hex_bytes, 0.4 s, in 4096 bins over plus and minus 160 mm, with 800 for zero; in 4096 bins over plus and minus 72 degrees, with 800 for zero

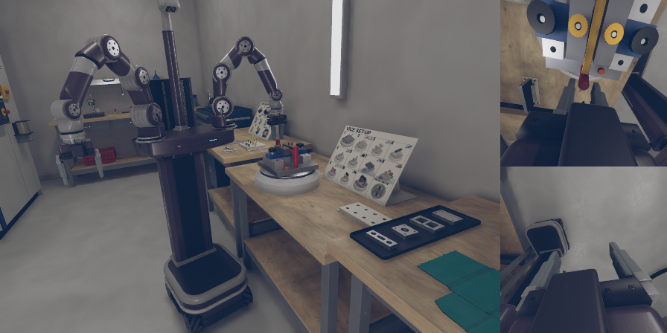R -582 282 887, 0 100 0, -83 0 -56, 94. L 129 311 1466, 2 100 1, -93 2 -38, 32. Base. Camera 537, -2 30 95, 100 6 0

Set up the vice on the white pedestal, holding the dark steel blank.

7FC80D80580080080000064C63C67F7FA7FD8019E1800800800
